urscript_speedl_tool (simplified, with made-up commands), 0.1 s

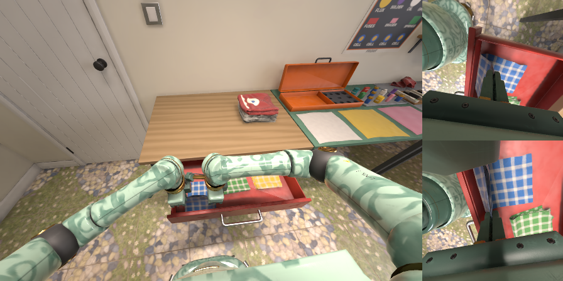R 2 560 208, -8 100 -1, -11 0 99, 3. L -107 561 203, 8 100 2, -11 -1 99, 3. Base. Head -8 48. Camera 1346, 0 74 67, 100 0 0

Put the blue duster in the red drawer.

right: speedl(in_tool([0.001, 0.044, 0.041, 0.17, 0.07, 0.07]), a=5)
right: rq_move(255)
left: speedl(in_tool([0.005, 0.049, 0.033, 0.18, 0.05, 0.06]), a=5)
left: rq_move(250)
set_base([0.000, 0.000, 0.00])
set_head([0.00, 0.00])
